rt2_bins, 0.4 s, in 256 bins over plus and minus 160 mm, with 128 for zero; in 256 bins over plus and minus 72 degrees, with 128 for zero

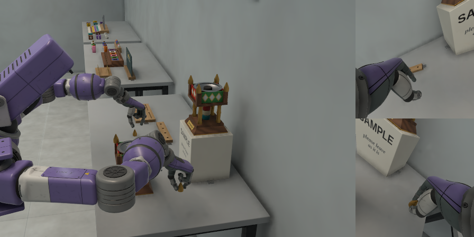R 632 -123 95, 1 0 -100, 100 -5 1, 4, tips 15 34 124, 16 63 125, 7 44 65, -10 41 57. L 640 373 125, 1 0 -100, -98 -18 -1, 17, tips 15 -25 124, 15 -69 125, 7 -44 74, -10 -40 66. Base. Camera 159 -1123 833, 38 83 -40, 91 -41 2

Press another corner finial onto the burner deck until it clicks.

0 74 162 165 128 128 128 255 128 128 128 128 128 128 128 129 126 128 129 127 143 196 97 128 129 130 211 128 128 128 128 128 128 128 128 128 128 128 128 128 128 128
